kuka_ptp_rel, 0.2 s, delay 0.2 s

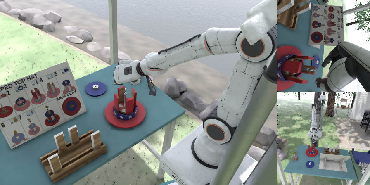R joints -8 -7 139 -92 0 38, 565 46 1037, 41 -43 -80, 66 75 -6, 24, tips 21 35 176, 22 98 178, 8 62 106, -14 57 94, -31 56 85. Torso joints 573. Base. Camera -168 661 1857, 53 -51 -68, -66 -75 4

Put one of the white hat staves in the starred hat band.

PTP_REL {A1 -1.07, A2 0.02, A3 -0.03, A4 4.41, A5 1.61, A6 -3.67}
GRIP(23.8)
